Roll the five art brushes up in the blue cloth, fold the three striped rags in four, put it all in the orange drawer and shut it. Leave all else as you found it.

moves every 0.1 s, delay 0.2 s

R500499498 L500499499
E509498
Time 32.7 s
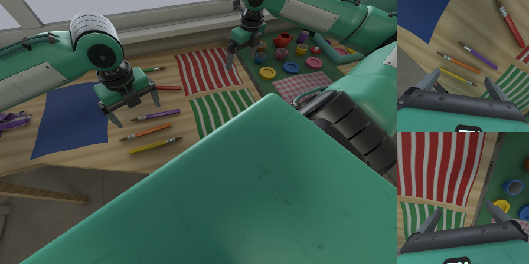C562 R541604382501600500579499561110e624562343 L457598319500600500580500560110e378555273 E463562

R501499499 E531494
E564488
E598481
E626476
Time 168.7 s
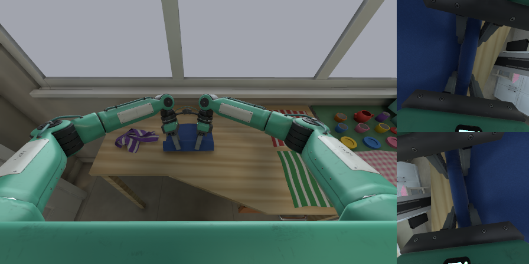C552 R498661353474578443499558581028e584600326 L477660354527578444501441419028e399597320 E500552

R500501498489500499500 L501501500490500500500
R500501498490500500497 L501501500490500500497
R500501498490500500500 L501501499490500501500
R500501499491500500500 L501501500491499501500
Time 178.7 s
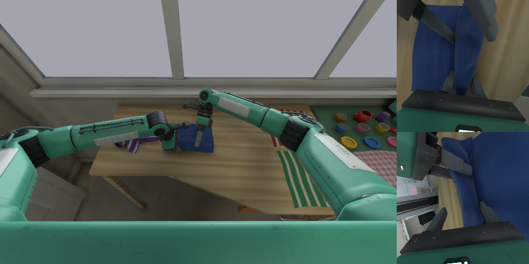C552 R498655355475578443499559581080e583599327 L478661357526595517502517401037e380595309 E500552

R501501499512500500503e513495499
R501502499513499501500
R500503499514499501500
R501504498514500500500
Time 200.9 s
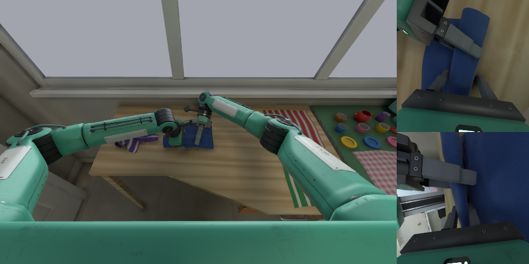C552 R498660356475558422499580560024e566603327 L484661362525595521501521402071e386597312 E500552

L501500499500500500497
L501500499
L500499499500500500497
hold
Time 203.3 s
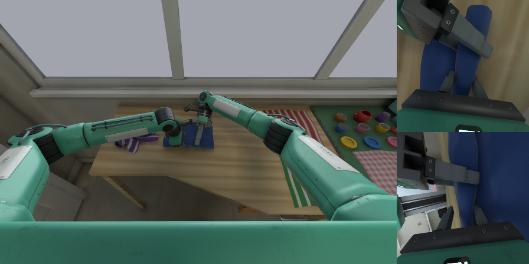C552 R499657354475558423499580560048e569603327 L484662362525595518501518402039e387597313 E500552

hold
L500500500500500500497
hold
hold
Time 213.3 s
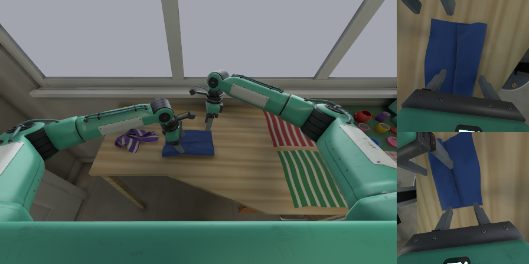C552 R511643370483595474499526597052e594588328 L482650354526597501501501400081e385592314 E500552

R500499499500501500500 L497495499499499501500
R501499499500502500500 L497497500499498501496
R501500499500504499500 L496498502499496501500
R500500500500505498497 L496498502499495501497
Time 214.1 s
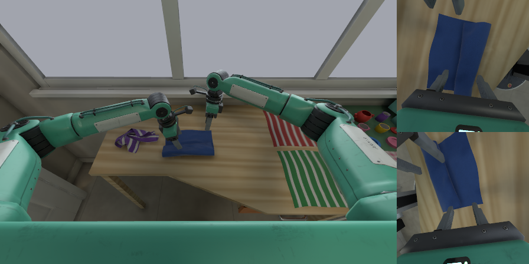C553 R511643371484596476511526596046e594587328 L479648356522597500513498401066e384590314 E500552

R500500501499513496500 L494498506497487504500
R500500501499514495500 L493498507496486504496
R500500501499514495500 L494499507496485504500
R500500501499515495497 L494499508496484505496
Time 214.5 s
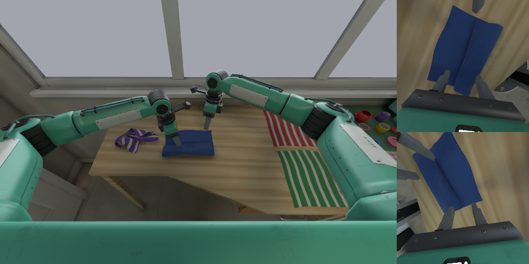C553 R511644371485596477530526592043e593587329 L476648359518598499531494405059e385590315 E500552

R500500501499516494500 L494498508496483505500
R500500501500517494500 L493498508495482505497
R500500502500517494500 L493499508495482505500
R501500502499517494500 L493499509495482505496e508496507
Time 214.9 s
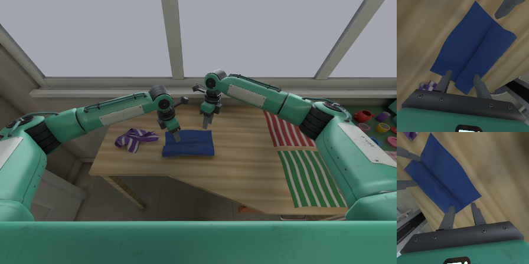C553 R511644372489597479552524582040e592587329 L473647362511599496554490416052e387590317 E500552

R501500502498517494500e493496503 L494499509495482505500
R501501502499517494496 L494499509495482505497
R500500502499517494500 L494498508495483505500
R500501501499517494500 L494498508495483505496
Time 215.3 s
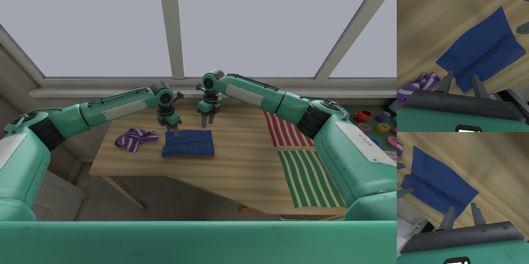C553 R511645374492598479575519564036e590586330 L470648367506599490576489436045e390588319 E500552

R500500502499516494500 L495499508495484505500
R501501502498515494497 L496499508495484505496
R501501502498515494500 L495499508495485505500
R500501502498514495500 L496499507496486504497
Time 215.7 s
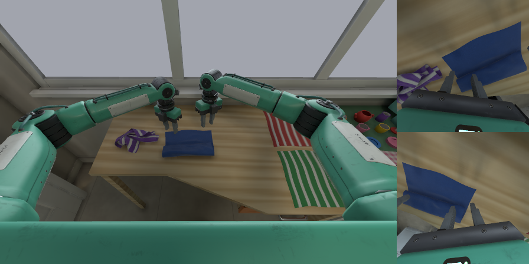C553 R511645375496598478587514547033e587586331 L468647370502599484588491454037e394588321 E500552

R500501501498513495500 L496499506496487504500
R500501501498511495497 L497499506496488504496
R500501501499510496500 L498499505496489503500
R500501502499509496500 L499499505496490503500
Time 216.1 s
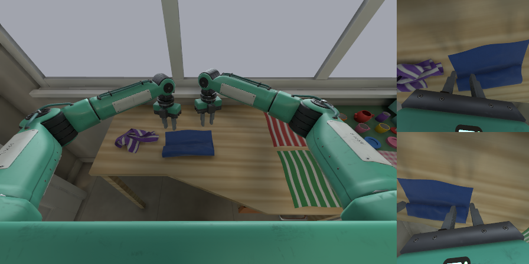C553 R511646376499597476595508529030e584587331 L466647373500598478596494473030e397588323 E500552

R501503501498508497500 L498501504496492503500
R500505501497507497500 L499503504496493503500
R501508502496507497500 L499507504496493502500
R500510502496507497497 L499510504496492502497
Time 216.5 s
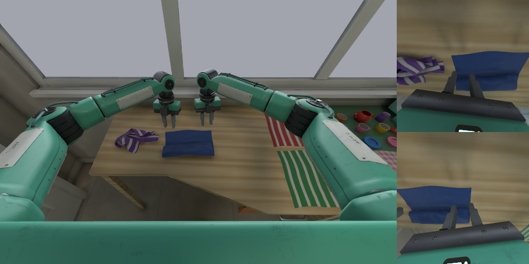C553 R511648377501596473598504517030e581587332 L466648375499596472599496485030e401588324 E500552

R500512502496507498500 L499512503496493503500
R501512501496507498500 L500513503496494503500
R501511501496506499500 L500512503497495502500
R501510501497505499500 L499511502498495501500
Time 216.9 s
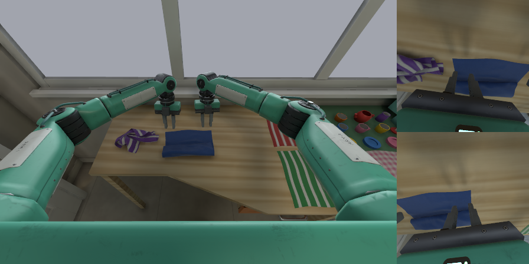C553 R511654378501594465600501506027e576589332 L465654377499594465600500496027e406591325 E500552

R500507500498504499500e491500501 L500508501498496501500
R500504500 L500505500
R500501500
R500500499500500500500
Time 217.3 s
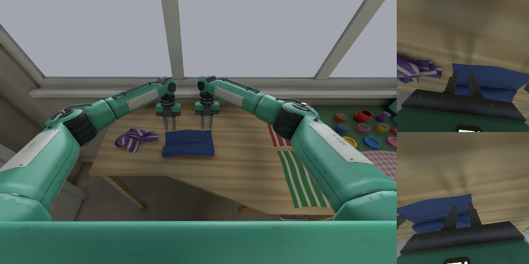C553 R511657378501593463600500501027e573590332 L465657378500593463600501501027e408592326 E500552

hold
L500499500
L500499500500499500500
hold
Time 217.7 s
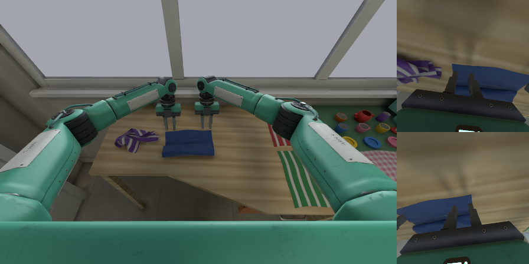C553 R511657378501593463600500501027e573590332 L465657378500593463600501501027e408592326 E500552

hold
R501501498 L500501498
R501504498 L500504498e504499502
R500507497 L500506497
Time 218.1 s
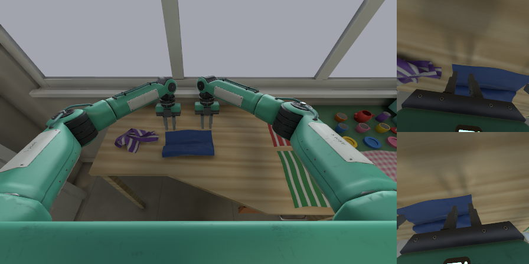C553 R511657378501593463600500501027e573590332 L465657378500593463600500502027e408592326 E500552

R500507497 L501507497
R501508497 L500508497
R501508497 L500507498
R501507497 L500505498
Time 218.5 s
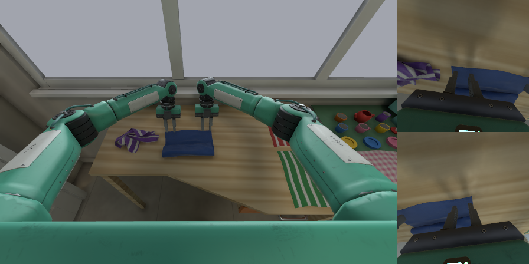C553 R511660378501593463600500501027e573592331 L465661377500593463600501502027e409593325 E500552

R500504498 L501504498
hold
hold
L500498499500500500497
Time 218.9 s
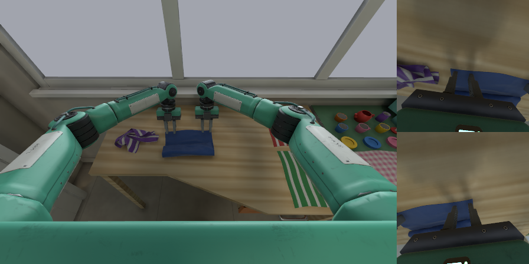C553 R511663377501593463600500502027e572593331 L465663377500593463600500502027e409594325 E500552

hold
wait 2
L500500499
R501501499 L500501499
R501502499 L501502499500500500503
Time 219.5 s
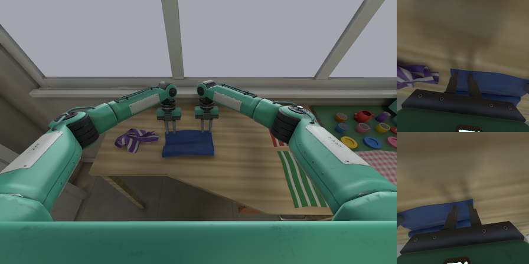C553 R511663377501593463600500501027e572593331 L465663377500593463600500502024e409594325 E500552

R500503498 L501503499
R500502499
R500502499 L500502498
R500502500500500500497
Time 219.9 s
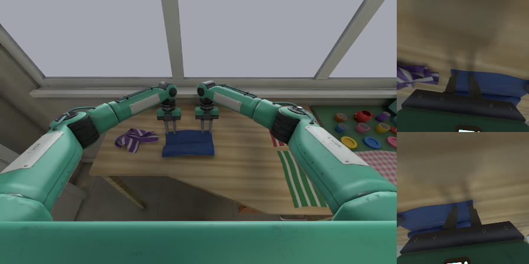C552 R511664377501593463600500501027e572594331 L465663378500593463600500502026e409594325 E500552

R501503499500500500496
R501503499
R501503499500500500503
hold
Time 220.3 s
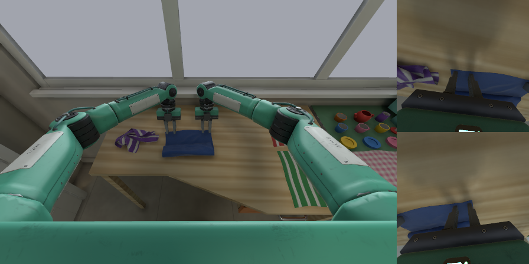C552 R511664378500593463600500501023e572594331 L465663378500593463600500502026e409594325 E500552

hold
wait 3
R500502499500500499496 L501502499500501500496
L502502499
R499502499500500500495 L502502498500500501495
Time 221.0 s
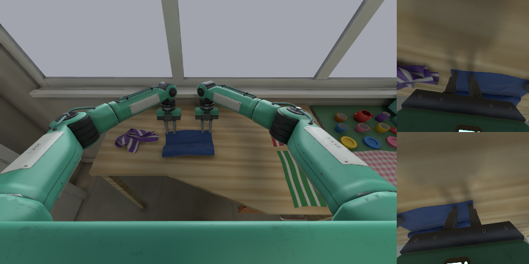C552 R511664378500593462600500501025e571594331 L465663378500593463600500502026e409594326 E500552

R498502498 L503502498
R498502498501500500496 L503502498500500500495
R498502498
R498501499500500499496 L502502499500500500497
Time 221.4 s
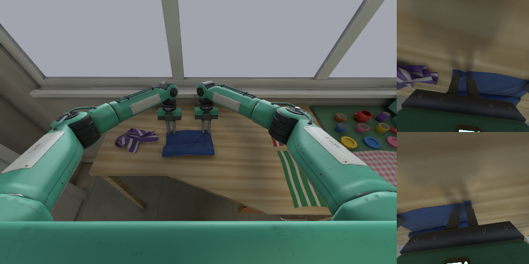C552 R510664378500593462600501501014e571594331 L466663378500593463600501501013e410594326 E500552

R497502499
R498502499500500500497 L502502499500500500497
R498502498 L503502498
R498502498 L503502498
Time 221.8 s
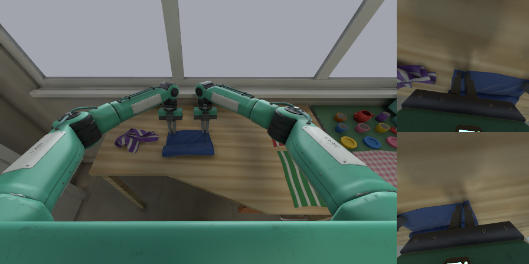C552 R509664378501593463600500502003e570594331 L467663378500593463600500501005e411595326 E500552

R497502499 L503503498
R498502499 L502502499
hold
hold
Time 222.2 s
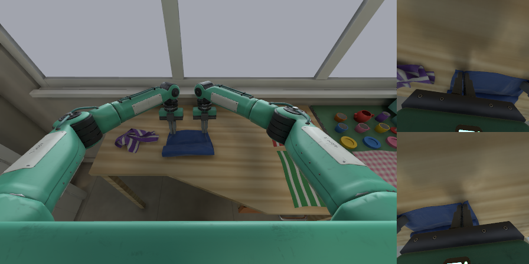C552 R508664378501593463600500501003e569594331 L468663378500593463600500501005e411595326 E500552

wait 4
R500501498
R499499498 L500500498
R499496498500500500495 L501498498
R500492497 L500494498500500500495
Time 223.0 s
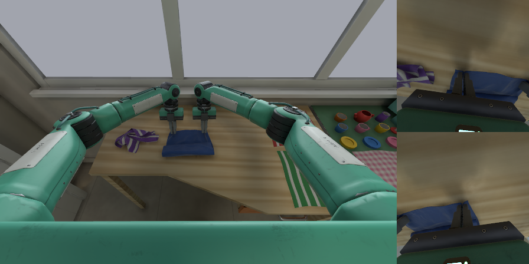C552 R508664377501593463600500501002e569594331 L468663377500593463600500501004e411595326 E500552

R501488497 L500490497
R501487496502500500500 L500488496502500500500
R500488495504500500500 L500489494504500500500
R500489493506500500500 L500488493507500500500
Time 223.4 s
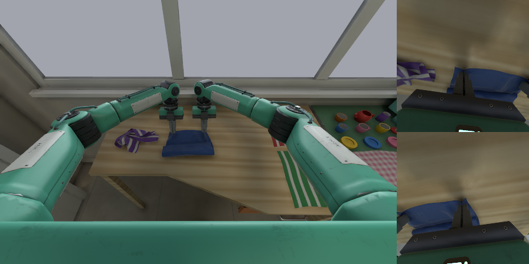C553 R508660376501593464600500501002e572592331 L468659376500593464600500501002e409594325 E500552

R501488492508500500500 L500487491509500500500
R501488491509500501500 L499487490509500500500
R502490492509500501500 L499489491509500500500
R501493494508501500500 L500492493507500500500
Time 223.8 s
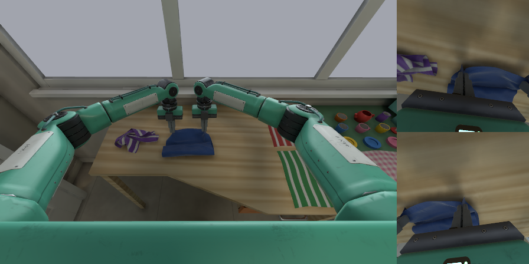C553 R508655374500597474600500501002e580591330 L468655373500597475600500501002e401592323 E500552

R501495496506501500500 L501494494505500500500
R500497497
hold
hold
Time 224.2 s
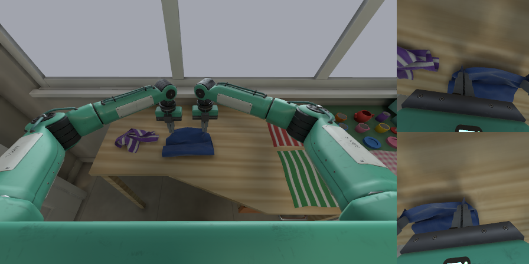C553 R508653372500598482600500500002e585591330 L468653371500598482600501501002e397591321 E500552

hold
R501499498501500500500 L500499499501500500500
R501497497503500500500 L500497496503500500500
R501495494506500500500 L499494493506500500500
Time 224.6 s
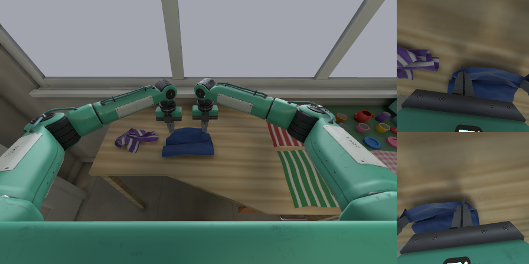C553 R508653372500598483600500501002e585591330 L468653371500598482600500501002e397591321 E500552

R501493492508499500500 L499491490509500499500
R501492490510499500500 L499489488511500499500
R501492489512500500500e514495498 L499489487512500500500
R501493487513500500500 L500490486513500500500e484495492
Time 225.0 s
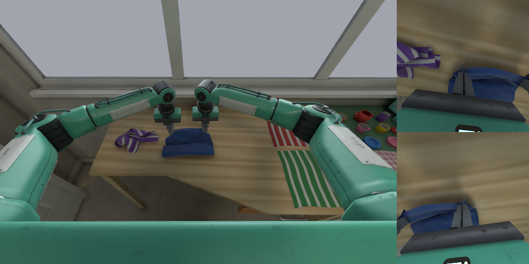C553 R508651369500600493600500501002e590590329 L467650368500600494600500501002e391591318 E500552

R501494488513500500500 L500492486513500500500
R501496488512500500500 L500493486512500500500
R501498488511500500500 L500497486511500500500
R501499489511500500500 L499499486511499500500
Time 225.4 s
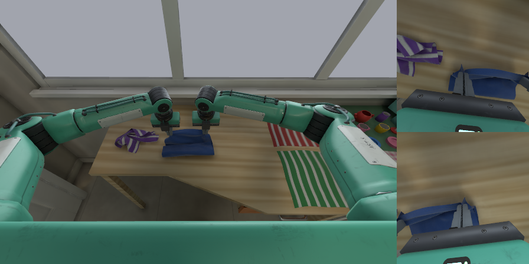C552 R509649364500599514600500501002e596589327 L467647362500599514600500501002e384590315 E500552

R501500489511500500500 L500500486511500500500
R501500488510500500500 L500500486510500500500
R501500488510500500500 L500500486510500500500
R501501489510500500500 L500500486510500500500
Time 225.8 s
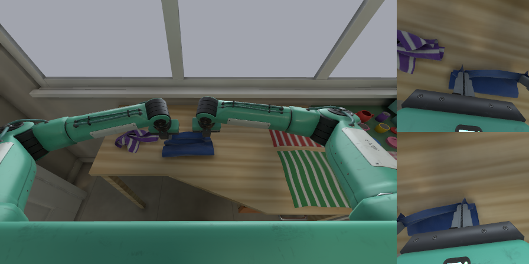C552 R509649360499596527600500501002e599590326 L467647357500596527600499501002e380591311 E500552

R501502490510500500500 L499501487510500500500
R501502490510500499500 L500501487510500501500
R501502490510500499500 L500502488510500501500e497505495
R501502490510500500500 L500503488510499500500e497505495
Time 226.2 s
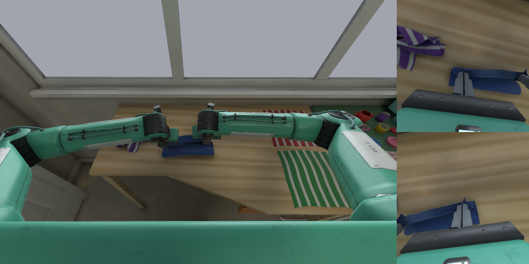C552 R509650356500591542600500501002e601592324 L467647352500590543600500501002e377594307 E500552

R501504489511500500500 L500505487510499500500
R501505489511500500500e500506497 L500507487510500500500
R501506489510500500500 L500508488510500500500
R501505490510500500500 L500508488510500500500
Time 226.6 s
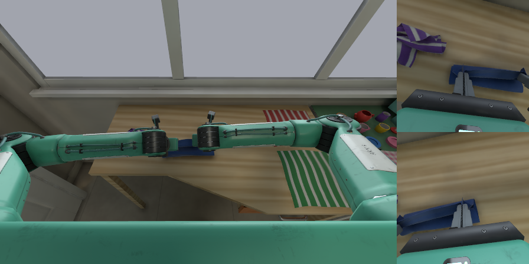C552 R509651352499584554600500501002e601595323 L467649348500584554600499501002e376596305 E500552

R501506491509500500500 L500507490509500501500
R501506492508500500500 L500507491508500501500
R501504494506500499500 L500505493506499500500
R500502496504500500500 L500503495504499500500
